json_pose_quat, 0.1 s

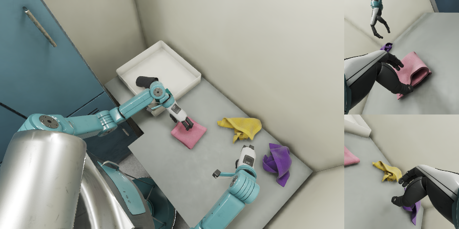R 544 -191 938, 16 6 -98, 93 33 17, 44, tips 15 17 124, 21 76 125, 4 77 126. L 486 112 848, 3 -17 -98, -22 96 -17, 61, tips 15 -9 124, 21 -85 125, 4 -85 125. Base. Camera 258 -181 1744, 23 37 -90, 76 -64 -7
{"right": {"position": [0.544, -0.191, 0.938], "rotation": [0.050, 0.572, 0.815, 0.072], "gripper": 0.044, "thumb": [0.015, 0.017, 0.124], "index": [0.021, 0.076, 0.125], "middle": [0.004, 0.077, 0.126]}, "left": {"position": [0.486, 0.112, 0.848], "rotation": [0.008, -0.113, 0.990, -0.087], "gripper": 0.061, "thumb": [0.015, -0.009, 0.124], "index": [0.021, -0.085, 0.125], "middle": [0.004, -0.085, 0.125]}, "base": [0.000, 0.000, 0.000]}

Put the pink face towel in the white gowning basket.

{"right": {"index": [0.021, 0.076, 0.126], "middle": [0.005, 0.076, 0.125]}, "left": {"position": [0.486, 0.111, 0.835], "index": [0.021, -0.086, 0.125]}}
